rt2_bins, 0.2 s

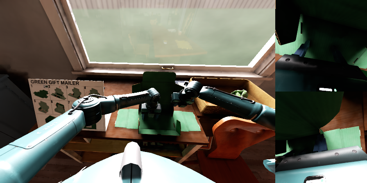R 509 -261 88, 36 6 -93, -10 -99 -10, 0. L 464 -98 15, 1 0 -100, -10 -100 0, 74. Base. Camera 110 -3 573, 74 -3 -67, -4 -100 0

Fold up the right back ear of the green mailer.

0 123 128 125 128 127 129 255 128 128 128 128 128 128 82 128 128 128
